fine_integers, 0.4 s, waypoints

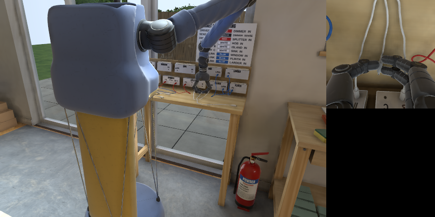R 663 -337 867, 9 0 -100, 3 100 0, 2, tips 0 -14 158, 15 10 160, -15 11 160. Camera -963 -661 1377, 86 34 -37, 38 -93 1
66327,-33669,86663,512,30491,-34,195,0,-1376,15804,1517,1023,16016,-1517,1115,16020

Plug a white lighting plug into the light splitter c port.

66228,-33682,86380,513,30489,-34,0,0,-137,15055,1517,-72,15387,-1517,-71,15402
